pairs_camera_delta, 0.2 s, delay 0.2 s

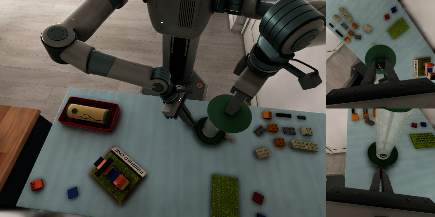R 118 60 771, 50 60 62, -41 80 -44, 7. L 206 -9 521, -1 49 87, -64 67 -38, 31. Camera 725, 1 -48 -87

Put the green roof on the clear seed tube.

R: position x=+0 y=+1 z=+1 rotation rx=+0.0 ry=-0.1 rz=-0.1 grip=-7 | L: position x=-10 y=-9 z=+36 rotation rx=+0.6 ry=-0.1 rz=+0.1 grip=-31
